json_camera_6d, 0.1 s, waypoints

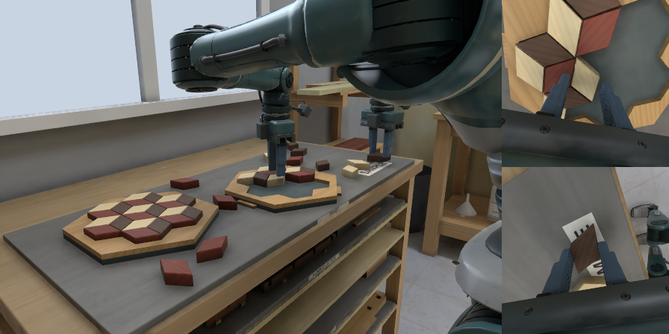R 374 -44 1069, 3 96 28, 58 21 -79, 35. L 62 3 887, 2 96 28, 31 26 -91, 41. Base. Camera 314, -2 -96 -28
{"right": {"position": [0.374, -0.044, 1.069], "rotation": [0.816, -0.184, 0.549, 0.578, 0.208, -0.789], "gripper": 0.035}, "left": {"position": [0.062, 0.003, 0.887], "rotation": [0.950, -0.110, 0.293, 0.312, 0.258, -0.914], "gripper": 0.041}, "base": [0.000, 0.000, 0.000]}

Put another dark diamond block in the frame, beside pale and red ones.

{"right": {"position": [0.353, -0.070, 1.051], "rotation": [0.884, -0.156, 0.440, 0.466, 0.227, -0.855], "gripper": 0.000}, "left": {"position": [0.042, -0.016, 0.881], "rotation": [0.980, -0.064, 0.190, 0.200, 0.271, -0.942], "gripper": 0.051}, "base": [0.001, 0.000, -0.001]}
